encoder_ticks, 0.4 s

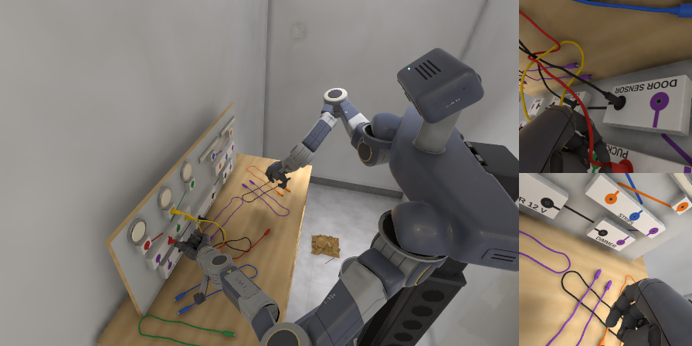R joints 58 95 -110 124 48 -86 103, 409 -281 145, -8 -12 -99, 84 -54 0, 11, tips 17 29 107, 18 66 108, 6 43 75, -10 40 66, -21 39 60. L joints 44 74 -109 81 -15 -2 -39, 667 104 165, 97 -22 9, 10 71 70, 0, tips 17 -36 106, 20 -53 108, 7 -45 63, -10 -42 57, -22 -42 52. Torso joints 636. Base. Camera 301 626 878, 16 -79 -59, -98 -21 2
2713,3132,801,3454,2595,1072,3219,11,17,29,107,18,66,108,6,43,75,-10,40,66,-21,39,60,2547,2889,809,2967,1874,2026,1606,0,17,-36,106,20,-53,108,7,-45,63,-10,-42,57,-22,-42,52,636,0,0,2048

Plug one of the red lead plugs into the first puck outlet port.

2716,3133,801,3459,2594,1071,3222,11,17,28,107,18,66,108,5,43,74,-10,39,66,-21,39,60,2555,2888,809,2980,1869,2018,1602,0,19,-47,101,21,-42,102,7,-45,63,-10,-43,56,-21,-42,52,636,0,0,2048
